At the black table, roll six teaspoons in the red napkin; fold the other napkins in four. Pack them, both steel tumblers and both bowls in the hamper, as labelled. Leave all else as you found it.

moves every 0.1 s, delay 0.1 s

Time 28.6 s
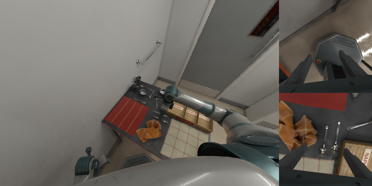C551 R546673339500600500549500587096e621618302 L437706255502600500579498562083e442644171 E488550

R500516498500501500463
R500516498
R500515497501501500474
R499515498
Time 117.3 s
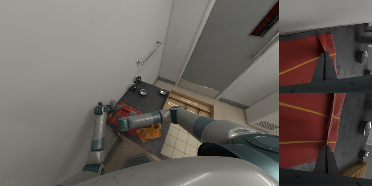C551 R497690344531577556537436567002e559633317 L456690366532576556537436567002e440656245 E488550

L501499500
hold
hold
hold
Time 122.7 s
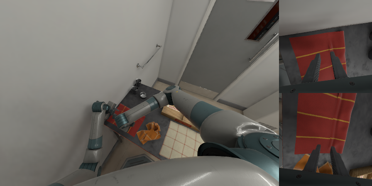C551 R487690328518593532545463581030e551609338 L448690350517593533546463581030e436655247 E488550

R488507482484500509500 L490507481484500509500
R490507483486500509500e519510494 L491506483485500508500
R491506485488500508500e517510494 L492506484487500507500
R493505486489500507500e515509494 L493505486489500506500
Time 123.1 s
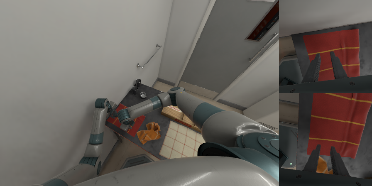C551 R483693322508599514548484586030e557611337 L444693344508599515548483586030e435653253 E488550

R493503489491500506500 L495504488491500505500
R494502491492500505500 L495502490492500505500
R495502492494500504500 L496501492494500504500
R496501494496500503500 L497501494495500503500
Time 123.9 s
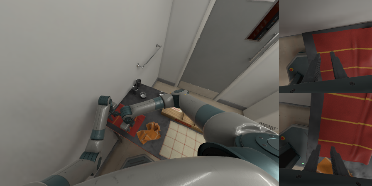C551 R480695318500600499549500587030e562614334 L442695340500600500549500587030e434652258 E488550

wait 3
R501499499
hold
hold
R500508498 L499508497
R499517496 L498516495
R498524494 L497524493
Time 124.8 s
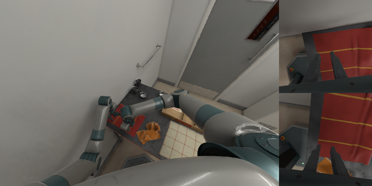C551 R480696318500600499549500587030e562614334 L441696339500600500549500587030e434652258 E488550

R498524493 L497524493
R498519495 L497519495
R499513497 L498513497
R500509499 L500509499
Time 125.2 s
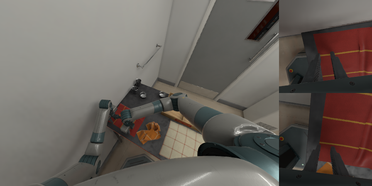C551 R479704316500600499549500587030e561618331 L440704337500600500549500587030e434653254 E488550

R500508499 L500508499
R500506500 L501506499
R500504499 L500504499
R500503499 L500503499
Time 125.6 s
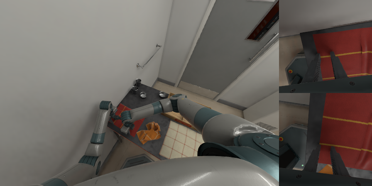C551 R479707316500600499549500587030e560620330 L440707337500600500549500587030e434653253 E488550

R500503499 L500503499
hold
hold
hold
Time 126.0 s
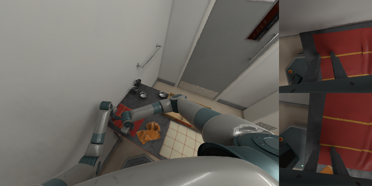C551 R479707316500600499549500587030e560620330 L440708337500600500549500587030e434653253 E488550

R501500499500500500490 L500500500500500500490
hold
hold
hold
hold
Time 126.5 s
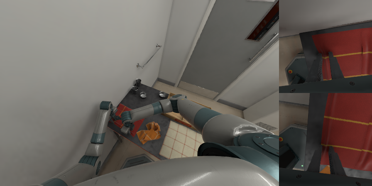C551 R479708316500600500549500587020e560620330 L440707338500600500549500587020e434653254 E488550

hold
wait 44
R500500499500500500492 L500500499500500500492
hold
hold
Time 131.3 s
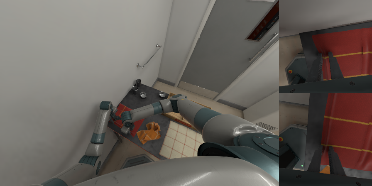C551 R479708316500600500549500587012e560620330 L440707338500600500549500587012e434653254 E488550

hold
hold
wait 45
R500500499500500500494 L500500499501500500494
R500500499500500500494 L500500499501500500494
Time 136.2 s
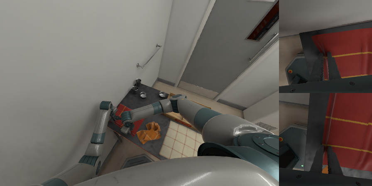C551 R479708316500600499549500587012e560620330 L440707337500600500549500587012e434653254 E488550

R500500499500500500494 L500500499500500500494
hold
hold
R501500500501500500495
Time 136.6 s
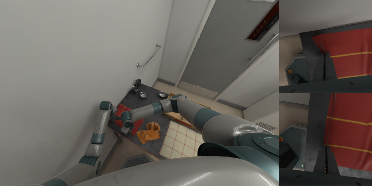C551 R479708316500600499549500587003e560620330 L440707337500600500549500587002e434653254 E488550

hold
hold
R500500499500500500500
hold
hold
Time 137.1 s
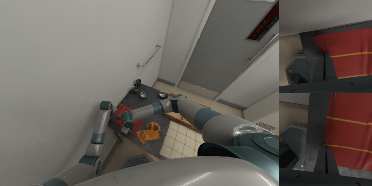C551 R479708316500600500549500587002e560620330 L440707337500600500549500587002e434653254 E488550

hold
hold
hold
hold
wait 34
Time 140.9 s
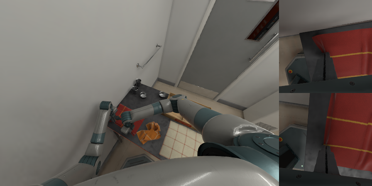C551 R479708316500600500549500587002e560620330 L440707337500600500549500587002e434653254 E488550

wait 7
R501495500501500499500 L501495500502500499500
R501490501503500498500 L501490501504500498500
R502483503506500497500 L502483503506500497500
R502479503508500496500 L503478504508500496500
R503475505508500495500 L504475505508500496500e496501495
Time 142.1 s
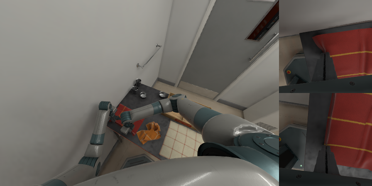C551 R480705316502600503549497587002e560619330 L441705338502600504549496587002e434654252 E488550

R504474506508500495500 L505474507508500495500
R506474510508500495500e491485511 L506474510508500496500
R508475513508500496500 L508475513508500496500
R509475515507500496500 L509475514507500496500
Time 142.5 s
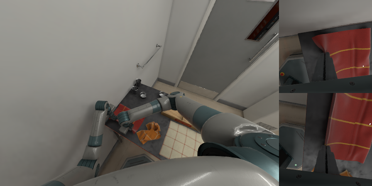C551 R481697319507599512548486587002e557616333 L442697340507599513548485586002e433654250 E488550

R510476515506500496500 L510476516506500496500
R510477516505500496500 L510477517505500497500
R511480518505500497500 L511480518505500498500
R511483520 L511483520
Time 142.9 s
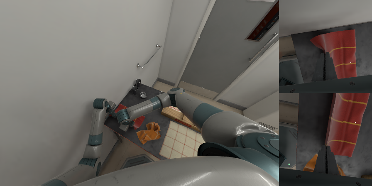C551 R484689324511597520547478585002e556612336 L445689346511597520547477585002e434654253 E488550

R513486521 L513486521502500499500
R513488522 L514487522
R514489523 L514488522
R514490523 L513489522
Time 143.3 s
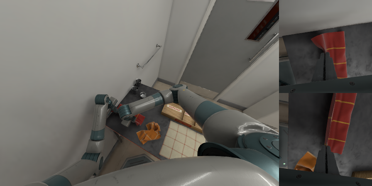C551 R488684331512597522547475585002e560607339 L449684353512597523547474584002e437652259 E488550

R513489523 L513489522
R513490522 L513490522
R513492522e516486507 L513492523
R513497522499500501500e517487505 L513496523499500501500
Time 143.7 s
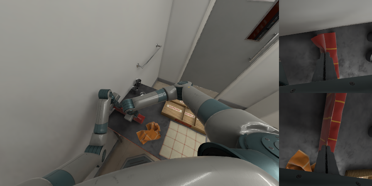C551 R492681339512597522547475585002e565603341 L453681360512597523547474584002e440649267 E488550

R513501523498500501500 L513501522498500502500
R513505522497500502500 L513504522497500502500
R513507522497500502500 L513506521497500502500
R513508522497500502500 L512507521497500502500
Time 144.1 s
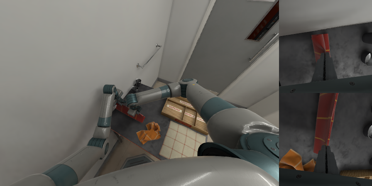C551 R497681347511597520547477585002e571599342 L458681368511597521547477585002e443644275 E488550

R512508521496500503500 L512508521497500502500
R511510520496500503500 L512510520496500502500
R510513519496500503500 L510513518496500503500
R510516517495500503500 L509515517495500503500
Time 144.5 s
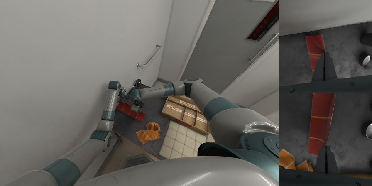C551 R501684354508598515548482586002e577598342 L462684376508598516548482586002e446639283 E488550

R509518516495500503500 L509518515495500503500
R509519514495500503500 L508519515495500503500
R508520514495500503500 L508520514495500503500
R507521513495500503500 L507519513496500503500
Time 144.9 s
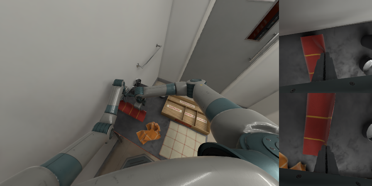C551 R504690360505599509548489587002e581599340 L465690382505599510548489587002e449633291 E488550

R506521512496500503500 L506520511496500503500
R505520508496500502500 L505519508497500502500
R504519506497500502500 L504518506497500502500
R503516504497500502500 L502515504498500501500
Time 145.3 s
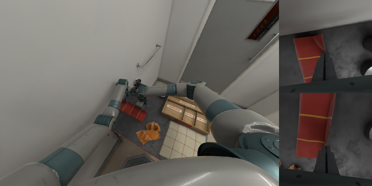C551 R506697364502600503548496587002e582601339 L468698386501600504549496587002e452625299 E488550

R502513504 L502513503498500501500
R501510503499500501500 L501510502
R501508501 L501507501
L500504500500500500500
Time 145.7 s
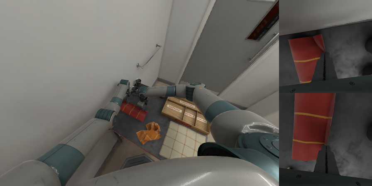C551 R507703366500600501548499587002e581603338 L469703388500600501549499587002e453619304 E488550

hold
R499499499
hold
R499499499499500500500
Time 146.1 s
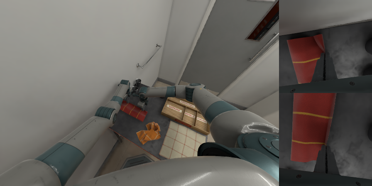C551 R508704366500600500548500587002e581604337 L469704388500600501549499587002e454617306 E488550

hold
hold
hold
R501499501503500499500 L500499500502500499500
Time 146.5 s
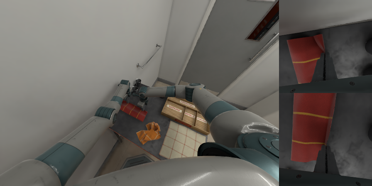C551 R508704366500600499548501587002e581604337 L469704388500600501549499587002e454617306 E488550

R502500504505500498500e497497503 L502499502504500498500
R503500505506500497500 L503500504506500497500
R503500506507500496500 L503500505507500496500
R503500505506500496500 L503500505507500496500
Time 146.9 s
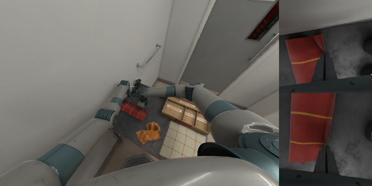C551 R508704368502600504548495587002e580603338 L470704390502600505549495587002e453619304 E488550

R503500506507500496500 L503500505507500496500
R503500506507500496500 L503499505507500496500
R503500505507500496500 L503500505506500497500
R502500503 L502499503505500498500
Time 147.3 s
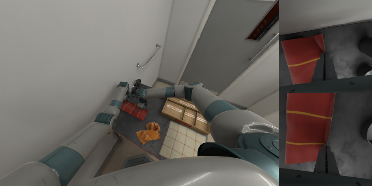C551 R510705370507599512548486587002e579603338 L471705392506599513548486586002e452624300 E488550

hold
L500499499501500499500
hold
hold
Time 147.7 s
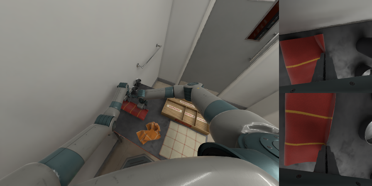C551 R510705371508599515548483586002e579603338 L471705393508598516548482586002e452626298 E488550

hold
R500498500500500500520 L499498499500500500520
R501498501 L500498500
L500498501
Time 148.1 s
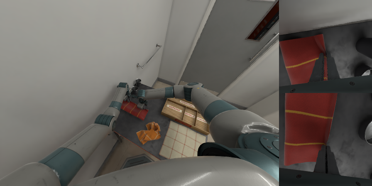C551 R510705371508599515548483586015e579603338 L471705393508598516548482586022e452625299 E488550

R501498501 L501498501
hold
R500497500 L501497499
R500494500 L500491499501500500500
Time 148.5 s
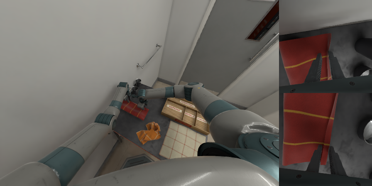C551 R511705372508599515548483586022e579603338 L472705394508598516548483586022e452624299 E488550

R500491499 L500484499502500499500
R500487499 L499477498503500498500
R499483498 L499472497504500497500
R499480499 L497470495505500497500e492514487
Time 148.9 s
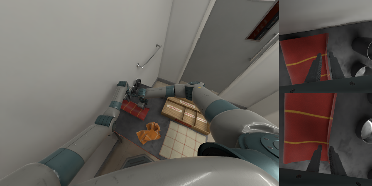C551 R511702372508599515548483586022e580602339 L472700394509598518548480585022e452626298 E488550

R499478498 L496473490505500497500
R498479497499500500500 L492478482506500497500
R496481495498500501510 L489482473507500496500
R494485492497500501500 L485484464509500495500
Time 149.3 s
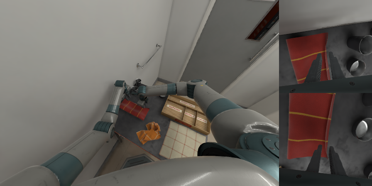C551 R510695371508599515548483586026e582599340 L471691390513596524547473584022e450632291 E488550

R491488488496500502513 L482484458510500494500
R487491484494500503500 L481484454511500494500
R484492482493500504512 L480484452511500494500
R482495480492500504500 L480487450509501495500
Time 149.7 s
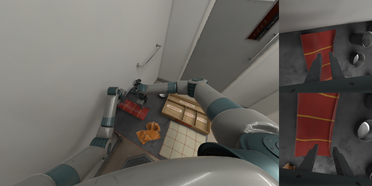C551 R507691368505599509548489587057e582598341 L465685377519592536545460580022e446645274 E488550

R482496481493500504506 L480490449508501496503
R481498485494500503500e489501502 L480495448507502497500e481518444
R480499490496500502505 L481498447506502497500
R477500493 L481499447506503498500
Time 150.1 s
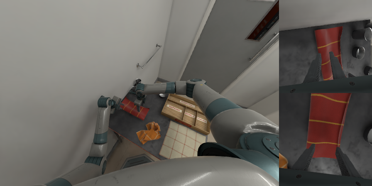C551 R501690363501600502549498587069e580599341 L459682360523587544544450575025e441653254 E488550

R475501496499500501504 L482499447505503498500
R475501498 L483499449505502499500
R476502500500500501503 L484499452505502499503
R478502500 L485499456504502499500
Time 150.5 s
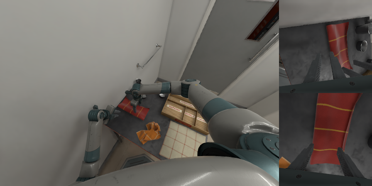C551 R494691362500600500549500587075e574600342 L453682343526583549545445570025e435657234 E488550

R480502500500500500500 L486499460504502499500
R483501500 L488499465503502499500
R485501500500500500504 L490499469503501499500
R488500500 L492499474503501499500
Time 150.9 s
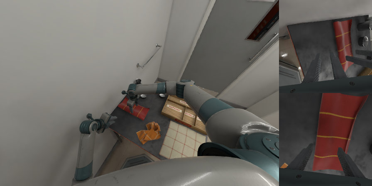C551 R487692362500600500549500587079e567601343 L448682330528581552546441567028e431657217 E488550

R489500500 L493499478503501499500
R491500500 L495499483
R493500500 L496500487
R496500499 L498499492
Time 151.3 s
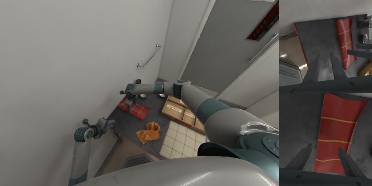C551 R483692363500600500548500587079e563601343 L446682323529579554546439564028e429656207 E488550

hold
hold
hold
hold
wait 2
